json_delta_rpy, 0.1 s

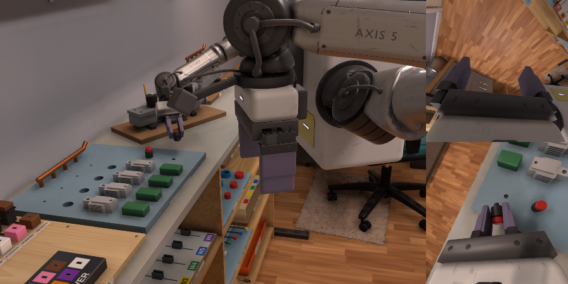R 342 -394 985, -7 76 -64, 100 9 0, 22. L 283 440 1239, 0 0 -100, 0 -100 0, 94. Base. Camera 417 944 1476, -13 -92 -37, -99 16 -5

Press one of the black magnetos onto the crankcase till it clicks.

{"right": {"position": {"x": 5.7, "y": -13.1, "z": 3.8}, "rotation": {"roll": -4.2, "pitch": -0.3, "yaw": 0.1}, "grip": 0.00}}
